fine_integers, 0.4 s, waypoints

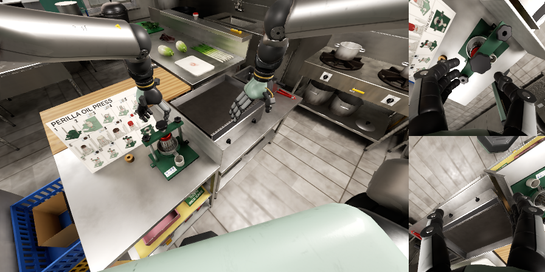R 514 -303 332, 0 0 -100, 0 100 0, 126, tips 0 -75 145, 23 74 147, 0 74 147, -23 74 147. L 622 68 290, 0 1 -100, -45 -89 0, 65, tips 0 43 144, 23 -40 146, 0 -41 147, -23 -41 147. Base. Camera 131 -20 726, 61 -15 -78, -24 -97 0
51392,-30264,33202,-12,-31398,-23,12610,0,-7531,14509,2303,7363,14674,0,7363,14674,-2303,7363,14674,62198,6810,29043,-30492,7309,84,6548,0,4252,14450,2303,-3967,14625,0,-4066,14651,-2303,-4093,14656,0,0,0

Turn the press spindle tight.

51372,-30205,33219,-10,-31408,-13,12610,0,-7528,14510,2303,7360,14675,0,7360,14675,-2303,7360,14675,62237,12101,33292,-30498,7306,124,6393,0,4226,14461,2303,-4010,14627,0,-4014,14649,-2303,-4051,14668,-21,-6,-3
